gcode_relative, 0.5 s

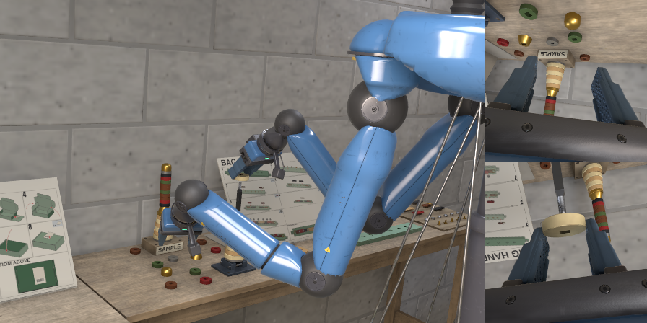R 554 85 279, 72 -3 -69, 4 100 0, 44. L 553 300 129, 62 -36 -69, 50 87 0, 63. Base. Camera -514 1198 622, 68 -71 -20, -71 -70 8

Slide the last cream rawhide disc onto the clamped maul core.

T1 G91 G1 X-0.2 Y0.6 Z-30.3 A0.0 B0.0 C0.0 S38.9
